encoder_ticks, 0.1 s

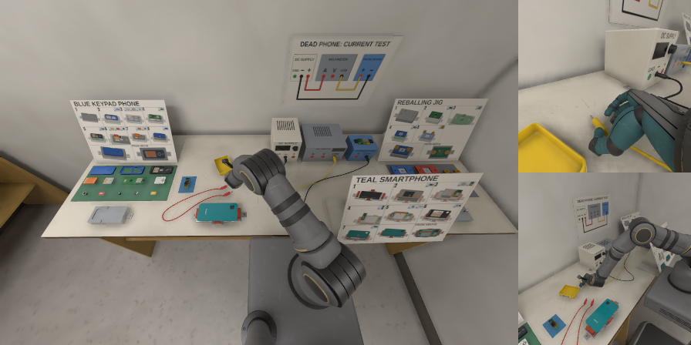R joints -38 60 -1 91 77 -40 23, 570 240 10, 57 37 -73, 54 -84 0, 15, tips 14 20 90, 14 59 92, 5 37 62. Torso joints 575. Base. Camera 12 159 736, 57 0 -82, 0 -100 0
1616,2735,2034,3083,2925,1587,2304,15,14,20,90,14,59,92,5,37,62,575,0,0,2048

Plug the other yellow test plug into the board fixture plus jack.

1605,2766,2020,3056,2926,1596,2315,15,14,21,90,14,59,92,5,37,62,574,0,0,2048
